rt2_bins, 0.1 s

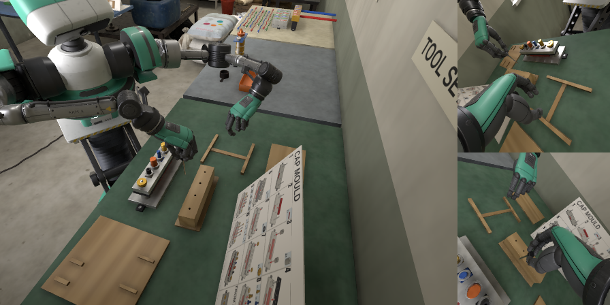R 479 121 173, 1 0 -100, 47 88 1, 7, tips 16 34 124, 24 56 125, 6 56 125, -10 43 56, -22 42 51. L 435 367 134, -1 -1 -100, 0 100 -1, 31, tips 15 -24 125, 24 -70 126, 7 -70 126, -10 -40 66, -21 -39 60. Base. Camera 968 -104 702, -56 46 -70, 60 80 4

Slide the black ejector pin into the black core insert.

0 117 116 133 129 129 124 255 128 128 128 128 128 128 128 128 128 128 128 128 128 128 128 128 128 128 128 128 128 172 128 128 128 128 128 128 128 128 128 128 128 128 128 128 128 128 128 128
